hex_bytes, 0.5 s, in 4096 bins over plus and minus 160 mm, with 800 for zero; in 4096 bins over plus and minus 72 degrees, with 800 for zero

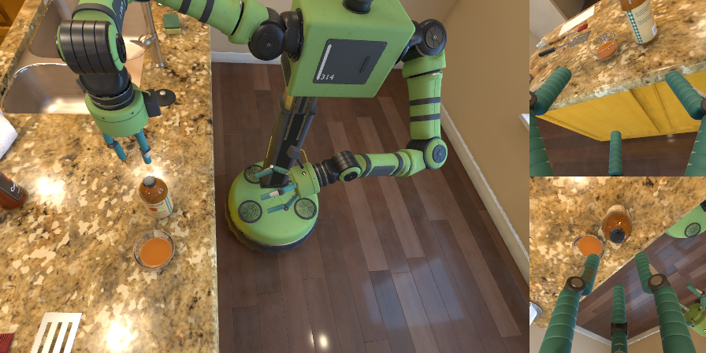R -193 491 333, 0 100 -1, 12 1 99, 45. L 77 651 330, -91 31 -27, -29 0 96, 102. Camera 1704, 11 85 51, 99 -13 0

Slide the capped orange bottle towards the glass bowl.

done
